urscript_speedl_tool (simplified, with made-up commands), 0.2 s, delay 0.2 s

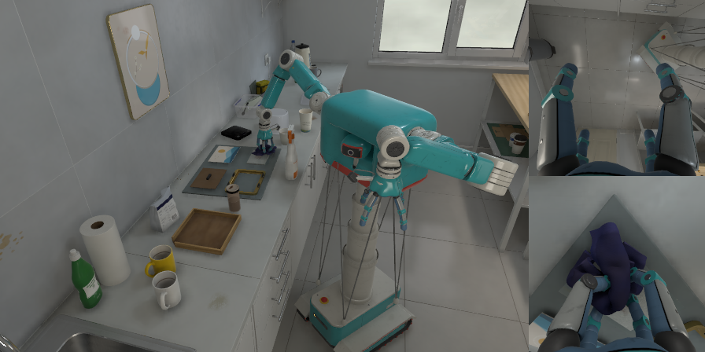R -41 966 1834, 0 100 0, -21 0 -98, 9, tips 0 -9 122, 15 0 121, 0 14 124, -13 0 122. L 291 646 828, 0 100 0, -53 0 85, 126, tips 0 73 123, 73 0 123, 0 -73 123, -73 0 123. Base. Camera 1852, -3 53 85, 100 5 0

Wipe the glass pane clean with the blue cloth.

right: speedl(in_tool([-0.007, 0.206, 0.001, 0.00, 0.00, 0.00]), a=5)
right: rq_move(255)
right: set_thumb([0.000, 0.000, 0.000])
right: set_index([0.000, 0.000, 0.000])
right: set_middle([0.000, 0.000, 0.000])
right: set_ring([0.000, 0.000, 0.000])
left: speedl(in_tool([0.000, 0.000, 0.000, 0.00, 0.00, 0.00]), a=5)
left: rq_move(0)
left: set_thumb([0.000, 0.000, 0.000])
left: set_index([0.000, 0.000, 0.000])
left: set_middle([0.000, 0.000, 0.000])
left: set_ring([0.000, 0.000, 0.000])
set_base([0.000, 0.000, 0.00])
